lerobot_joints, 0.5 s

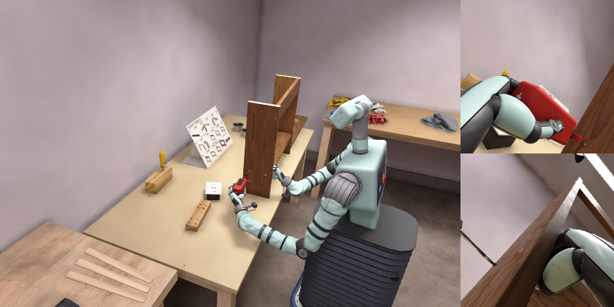R joints 36 31 -60 102 -72 -76 134, 530 -53 870, 98 18 -9, 9 2 100, 12, tips 9 27 103, 17 51 105, 2 52 105. L joints 21 13 7 89 130 -49 -5, 567 162 868, 20 -97 11, -92 -23 -33, 34, tips 24 -17 104, 16 -67 106, 3 -61 104. Torso joints 172. Base. Camera -50 1363 1787, 43 -77 -47, -86 -51 4
{"right_j1.pos": 35.8, "right_j2.pos": 31.2, "right_j3.pos": -60.1, "right_j4.pos": 102.3, "right_j5.pos": -72.2, "right_j6.pos": -76.1, "right_j7.pos": 134.1, "right_grip.pos": 15, "right_thumb_x.pos": 8.6, "right_thumb_y.pos": 26.7, "right_thumb_z.pos": 103.4, "right_index_x.pos": 17.4, "right_index_y.pos": 51.4, "right_index_z.pos": 104.8, "right_middle_x.pos": 1.9, "right_middle_y.pos": 52.1, "right_middle_z.pos": 104.7, "left_j1.pos": 21.3, "left_j2.pos": 12.9, "left_j3.pos": 6.7, "left_j4.pos": 89.3, "left_j5.pos": 130.4, "left_j6.pos": -49.1, "left_j7.pos": -5.1, "left_grip.pos": 43, "left_thumb_x.pos": 24.3, "left_thumb_y.pos": -16.7, "left_thumb_z.pos": 104.1, "left_index_x.pos": 16.1, "left_index_y.pos": -66.7, "left_index_z.pos": 106.0, "left_middle_x.pos": 3.1, "left_middle_y.pos": -60.6, "left_middle_z.pos": 103.8, "t1.pos": 172.4, "forward.pos": 0.0, "left.pos": 0.0, "turn_left.pos": 0.0}

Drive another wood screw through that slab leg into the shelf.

{"right_j1.pos": 35.8, "right_j2.pos": 30.8, "right_j3.pos": -60.5, "right_j4.pos": 102.7, "right_j5.pos": -72.1, "right_j6.pos": -75.9, "right_j7.pos": 133.2, "right_grip.pos": 1, "right_thumb_x.pos": 19.2, "right_thumb_y.pos": 68.7, "right_thumb_z.pos": 75.5, "right_index_x.pos": 16.3, "right_index_y.pos": 20.9, "right_index_z.pos": 87.3, "right_middle_x.pos": 4.5, "right_middle_y.pos": 36.6, "right_middle_z.pos": 97.2, "left_j1.pos": 21.8, "left_j2.pos": 11.5, "left_j3.pos": 5.9, "left_j4.pos": 89.4, "left_j5.pos": 129.1, "left_j6.pos": -48.4, "left_j7.pos": -6.2, "left_grip.pos": 24, "left_thumb_x.pos": 16.3, "left_thumb_y.pos": -41.9, "left_thumb_z.pos": 96.7, "left_index_x.pos": 17.1, "left_index_y.pos": -59.5, "left_index_z.pos": 105.8, "left_middle_x.pos": 4.0, "left_middle_y.pos": -53.1, "left_middle_z.pos": 102.5, "t1.pos": 172.5, "forward.pos": 0.1, "left.pos": 0.0, "turn_left.pos": 0.0}
